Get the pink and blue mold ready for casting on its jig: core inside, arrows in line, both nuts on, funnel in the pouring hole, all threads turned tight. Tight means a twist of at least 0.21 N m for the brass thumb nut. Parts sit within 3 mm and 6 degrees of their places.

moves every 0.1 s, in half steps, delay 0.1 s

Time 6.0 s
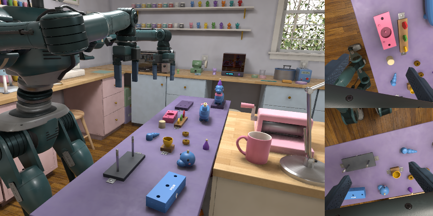C516 R471533447500600500533501594110e449492377 L504545541502599488575490435110e441492589

L522542493506466506500
L522536493508470504500
L520530495508474502500e528518489
L518526495508476502500
L518520495508478500500
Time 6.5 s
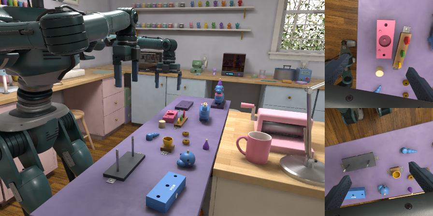C516 R471533447500600499533501594110e449492377 L510556540499600493592498461110e449499586

L514516497508484500500e520508491
L512510500508488500500e518494493
L510506500506490498500
L506504498502494500500e510492498
Le506490500
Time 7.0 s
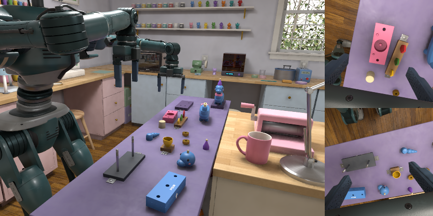C516 R471533447500600500533501594110e449492377 L514560539500600500597500476110e454500583

L502500500
hold
hold
R502500498500502500474 L500502500500500500468
R508504488500516500500e494484488 L500512500
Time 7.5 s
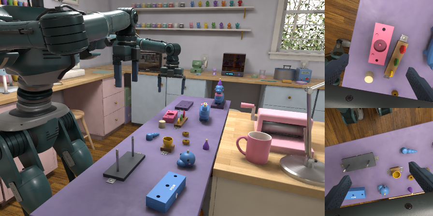C516 R471533447500600499533501594110e449492377 L514560539500600500597500477110e455499583

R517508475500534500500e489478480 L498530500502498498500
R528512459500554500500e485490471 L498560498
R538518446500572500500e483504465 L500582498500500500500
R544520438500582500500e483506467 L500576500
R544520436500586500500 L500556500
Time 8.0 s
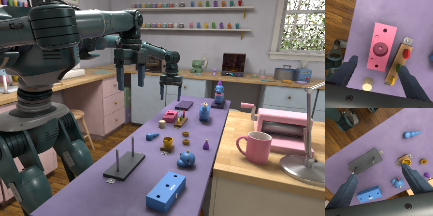C516 R476536439500600500567501574084e446490372 L514572539500600501597500478078e456501582

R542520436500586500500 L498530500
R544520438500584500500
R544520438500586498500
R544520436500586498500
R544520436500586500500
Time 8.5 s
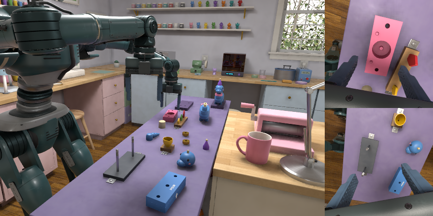C516 R488541422500600500600500502084e441492364 L514580539500600501597500477078e457503581

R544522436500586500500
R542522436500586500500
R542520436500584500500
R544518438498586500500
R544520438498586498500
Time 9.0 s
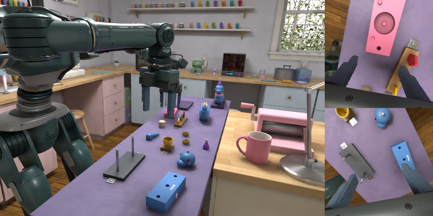C516 R500547404499600500570501429084e439495361 L514580539500600501597500477078e457503581

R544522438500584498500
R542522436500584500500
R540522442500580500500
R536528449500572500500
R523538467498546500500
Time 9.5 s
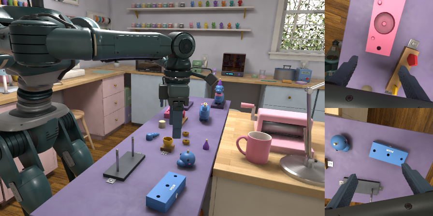C516 R512553388499600500498500400084e441498363 L514580539500600501597500477078e457503581

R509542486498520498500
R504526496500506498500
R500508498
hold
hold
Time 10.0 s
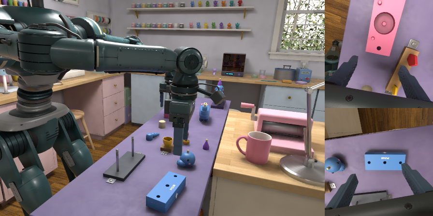C516 R515560383500600500476500403084e442502365 L514580539500600501597500477078e457503581

L505502524
L510502550
L511504572500498500500
L511508576498498500496
L510518558
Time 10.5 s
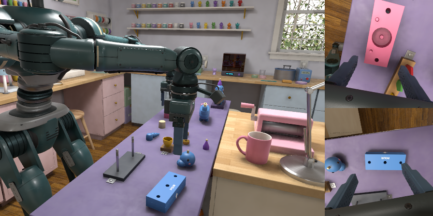C516 R515560383500600500476500403084e442502365 L516580548500600501598500478078e454502583

L505532532
L503548514
L500558504
L500550498
L500534500
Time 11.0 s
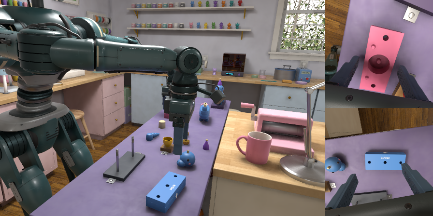C516 R515560383500600500476500403084e442501365 L517590557500600500598500478074e455504583

L500516500
L500506500
L500500500500498500500
L500500500500498500460
L500498500500500500460
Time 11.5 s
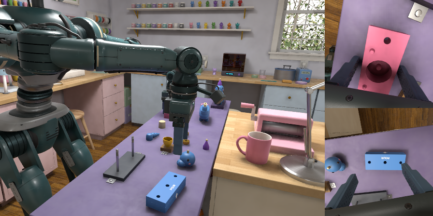C516 R515560383500600500476500403084e442501365 L517595557500600500598500479074e456505582

L500500500500500500460
hold
L500500500
hold
L500500500500500500460
L500500500500500500460
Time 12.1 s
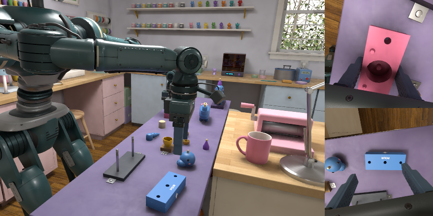C516 R515560383500600500476500403084e442502365 L517595557500600500598500479056e456505582

L500500500500500500490
L500500500500500500490
L500500500500500500490
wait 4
L500474498500502500500
L498448494500506500500
L493428476500516500500
L484424453500532500500
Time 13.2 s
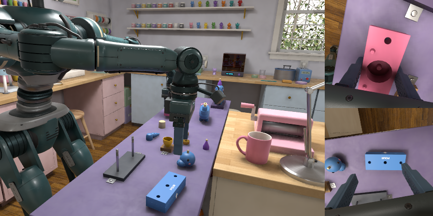C516 R515560383500600500476500403084e442502365 L517590557500600500597500477056e454504583

L477442427500548500500
L472468409500560500500e516498493
L468482401500566500500e527500485
L468484399500568500500
L468486399500566500500
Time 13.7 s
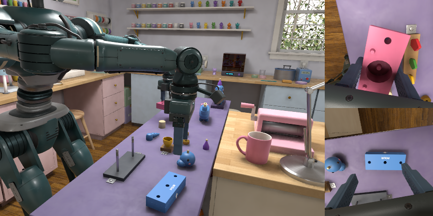C516 R515560383500600500476500403084e442502365 L510577534501600500572500431056e458502581

L468486401500566502500
L468484401500566502500
L468484401500566500500
L468486399498566500500
L468486401498566500500
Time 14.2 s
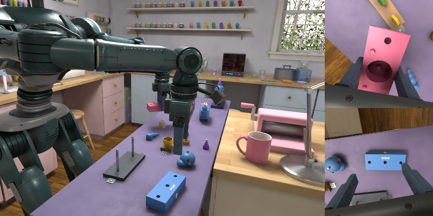C516 R515560383500600500476500403084e442502365 L502573509500600501524501403056e468505573

L468484401500566500500
L468484401500566500500e555506426
L468486399500566500500e553504420
L468486401500566500500e549502414
L468486401500566500500
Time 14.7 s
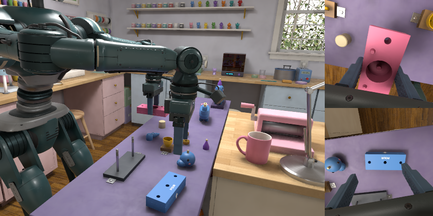C516 R515560383500600500476500403084e442502365 L493570479501600500456501410056e485508550

L470484401500566500500
L468484401500566500500
L468484401498566502500
L468486401500566502500
L470486401500566500500e508490394
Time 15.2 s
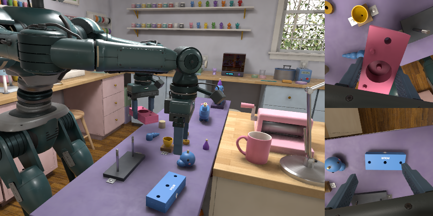C516 R515560383500600500476500403084e442502365 L485566454500600500414500449056e492509528

L468486401498566500500e502482400
L468486401498566500500e494486400
L470488405500564500500
L472492411500560500500
L477510435498544500500
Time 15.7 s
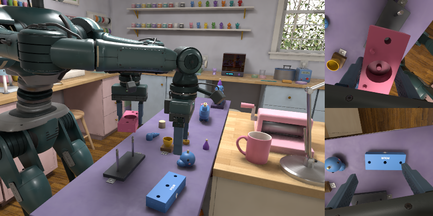C516 R515560383500600500476500403084e442502365 L477563427500600501400500508056e491506499

L486530461498528498500
L495540480498514500500
L498538492500506500500
L500524500
L500506500
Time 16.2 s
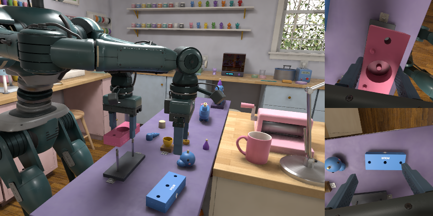C516 R515560383500600500476500403084e442502365 L473570416500600500406500533056e487510489

hold
hold
L508506502500498500500
L514514503
L510520504
L504524502
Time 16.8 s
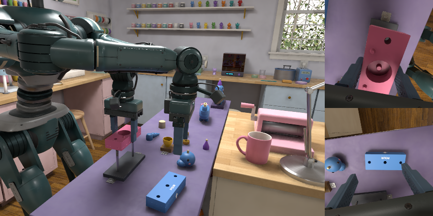C516 R515560383500600500476500403084e442502365 L475573417500600500405500532056e487512490

L500526500
L500522498
L500512500
hold
hold
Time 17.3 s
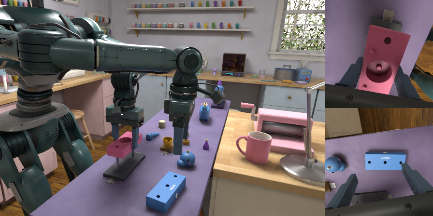C516 R515560383500600500476500403084e442502365 L475579417500600501405500532056e487514489

hold
L500500500
L500502500
L500504500
L500506500
L500506500
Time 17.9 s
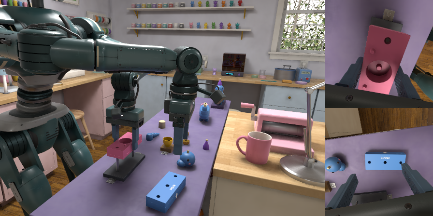C516 R515560383500600500476500403084e442502365 L475579417500600501405500532056e487514489

L500498500
hold
hold
hold
hold
hold
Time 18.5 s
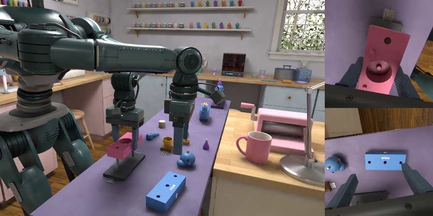C516 R515560383500600500476500403084e442502365 L475579417500600501405500532056e487515489

hold
L498498500498498500500
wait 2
L500502500
L500506500
L500508500
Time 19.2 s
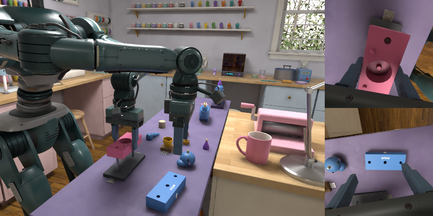C516 R515560383500600500476500403084e442502365 L475579417500600500405500531056e487515490

hold
hold
hold
L500518500
L500538498
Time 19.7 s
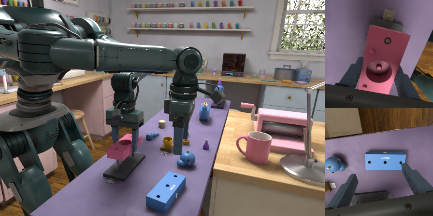C516 R515560383500600500476500403084e442502365 L475581417500600500405500531056e487515490

L500548498
L500546500
L498536500
L500522500
L500508498
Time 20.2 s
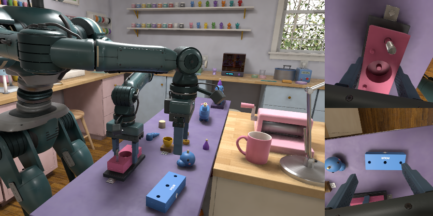C516 R515560383500600500476500403084e442502365 L475592417500600500405500531056e484521489

L500502500
hold
hold
L500500500
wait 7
L500500500500500500514
hold
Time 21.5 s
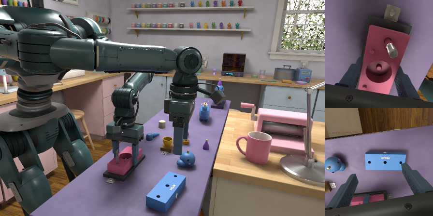C516 R515560383500600500476500403084e442502365 L475593417500600500405500531056e484522489

hold
hold
L500494500
L500474500
L502452504500500502488
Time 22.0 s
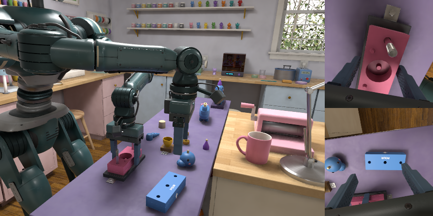C516 R515560383500600500476500403084e442502365 L475592417500600500405500531070e484522489

L507434520
L514434541500498500500
L523458571500496500500
L530484593502494500500
L532496603502494500500e518486599
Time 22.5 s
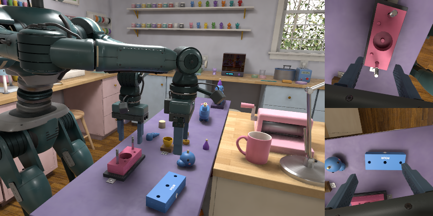C516 R515560383500600500476500403084e442502365 L479578428500600500404500529058e489515499

L532498603500494500500e510486604
L534498603500494502500e502486604
L534496603500494502500
L532496601502494500500
L532498601502496500500
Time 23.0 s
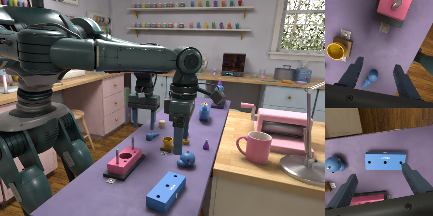C516 R515560383500600500476500403084e442502365 L488577457500600499403500524058e491511528

L532498601500496500500
L532496601500494500500
L534496603502494500500
L534498601502494500500
L532498601500494500500
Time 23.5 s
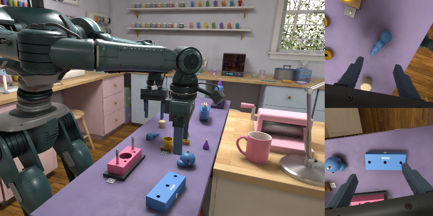C516 R515560383500600500476500403084e442502365 L497576485500600500402500519058e483508554

L530502597500494500500e451482568
L527518583e460486550
L520534561502496500500
L511544534
L504542512
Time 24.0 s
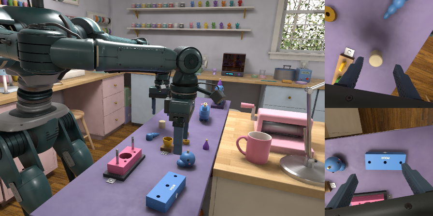C516 R515560383500600500476500403084e442502365 L503581507500600500401500515058e471505570

L500524502500500500500
L500506500
L500500500
hold
L500504500500500500491
L502516502
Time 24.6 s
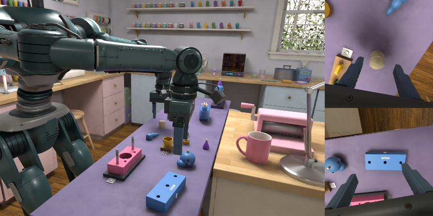C516 R515560383500600500476500403084e442502365 L504585507500600500401500514054e471507570

L504526506
L504528504
L502524502
L502514502
hold
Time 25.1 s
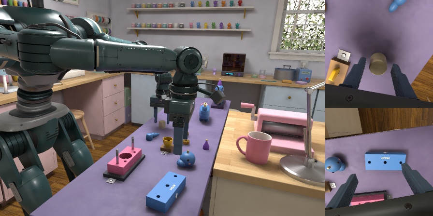C516 R515560383500600500476500403084e442502365 L504591508500600500401500515049e471509569

hold
L500498500500500500476
hold
L500500498
hold
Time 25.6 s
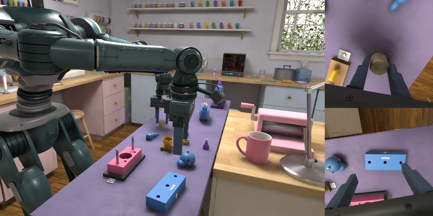C516 R515560383500600500476500403084e442502365 L505591508500600500401500515031e471509569

hold
hold
L500500500500500500492
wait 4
L500474500
L498444496
L493420478500498500500
L486414457500496500500
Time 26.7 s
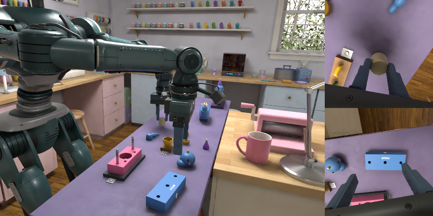C516 R515560383500600500476500403084e442502365 L504583507500600500401500514031e471506570

L479428433500494502500e533482467
L473450413500490502500e546488448
L468470401500490500500
L466482395500490500500
L464488395500490500500
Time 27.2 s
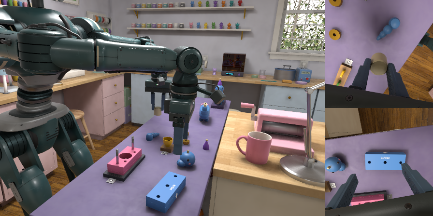C516 R515560383500600500476500403084e442502365 L498569488500600500400500508031e480504560

L466488395500490500500
L466488395500490500500e538502402
L466488395500490500500e532496399
L466486395498490500500
L466486395498490500500
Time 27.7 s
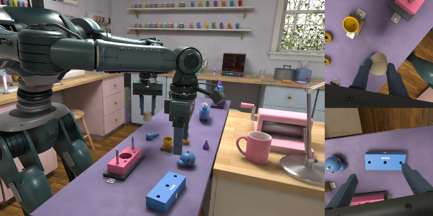C516 R515560383500600500476500403084e442502365 L489565459500600501400500498031e491505533

L466486395500490500500
L466490395500490498500
L466500397498490498500
L468514401498490500500
L475546419498492500500e477524419
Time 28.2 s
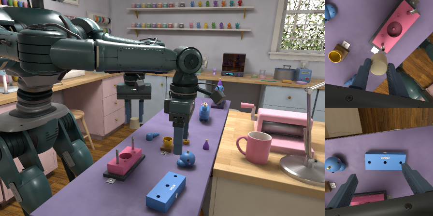C516 R515560383500600500476500403084e442502365 L479563428500600500401500487031e491507498

L482574443e478530443
L489576470498498500500
L498562490
L502534500
hold
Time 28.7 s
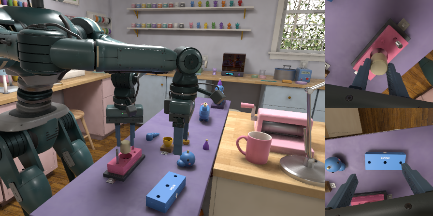C516 R515560383500600500476500403084e442502365 L475580417500600500401500484031e487515490

L500500502
hold
hold
L500504500
L498508498
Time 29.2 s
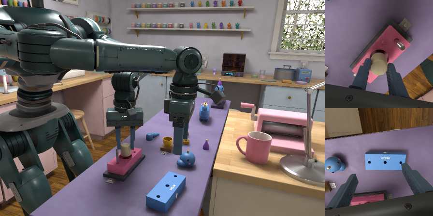C516 R515560383500600500476500403084e442502365 L475580417500600500401500484031e487515490

L498510498
L498510500
L500510500
L500510500
L500510500
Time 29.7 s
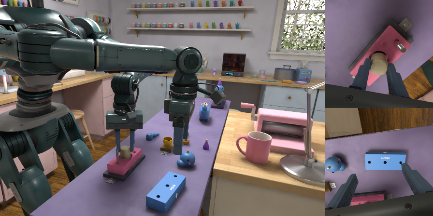C516 R515560383500600500476500403084e442502365 L475583417500600500401500484031e486516490

L500510500
L500508500
L500508500
L500510500
L500510500
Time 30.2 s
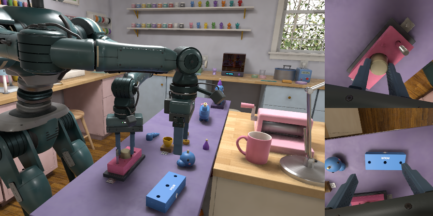C516 R515560383500600500476500403084e442502365 L475585417500600500401500484031e486518489

hold
hold
hold
L500500500500500500515
hold
